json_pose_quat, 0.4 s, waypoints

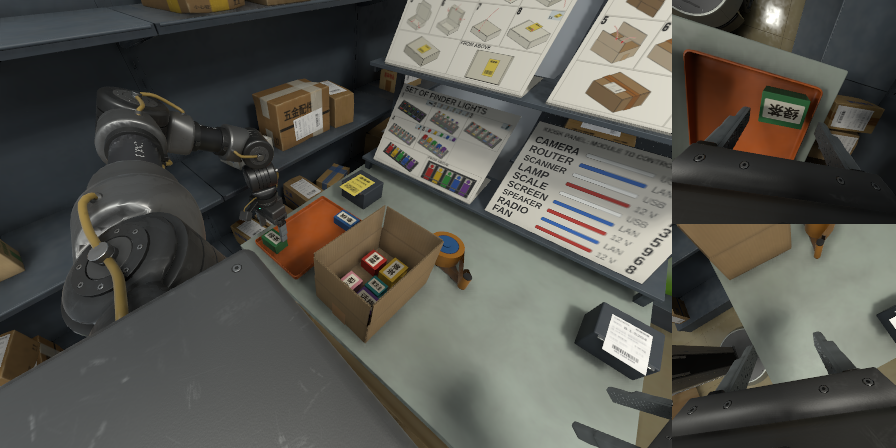R 432 -138 236, 12 52 -85, 98 -22 0, 79. L 331 624 72, -1 0 -100, -14 99 0, 90. Base. Head 49 46. Camera 102 61 695, 46 52 -72, 75 -66 0
{"right": {"position": [0.432, -0.138, 0.236], "rotation": [0.170, -0.750, -0.601, -0.216], "gripper": 0.079}, "left": {"position": [0.331, 0.624, 0.072], "rotation": [0.003, 0.073, -0.997, -0.001], "gripper": 0.090}, "base": [0.000, 0.000, 0.000], "head": [0.852, 0.805]}

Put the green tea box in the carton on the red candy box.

{"right": {"position": [0.433, -0.138, 0.235]}, "left": {"position": [0.331, 0.623, 0.035], "rotation": [0.003, 0.068, -0.998, -0.001]}}
